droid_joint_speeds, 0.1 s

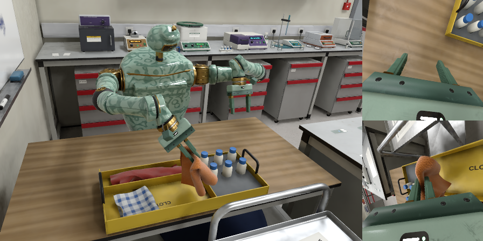R joints 111 16 -76 48 -101 78 13, 761 -63 972, 35 56 -75, 3 -81 -58, 11. L joints 115 73 -72 132 -129 120 19, 463 301 965, 34 0 -94, 2 -100 1, 75. Torso joints 166. Base. Camera 1417 -383 1462, -83 34 -44, 36 93 5

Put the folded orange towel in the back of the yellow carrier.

[-0.24, 0.14, 0.13, 0.23, 0.06, -0.26, 0.11, 0.93, 0.00, 0.00, 0.00, 0.00, 0.00, 0.00, 0.00, 0.32, 0.000, 0.000, 0.000, 0.00]
